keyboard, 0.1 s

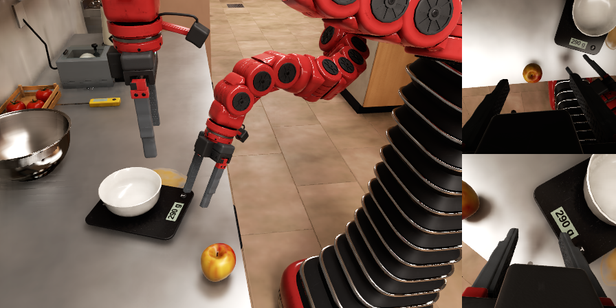R -75 530 590, -35 88 -31, -65 1 76, 54. L -122 290 466, 0 100 0, -12 0 99, 80. Camera 614, 0 58 82, 100 0 0

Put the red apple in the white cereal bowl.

R> d12 r3 s18 k1 q2 j1 z26
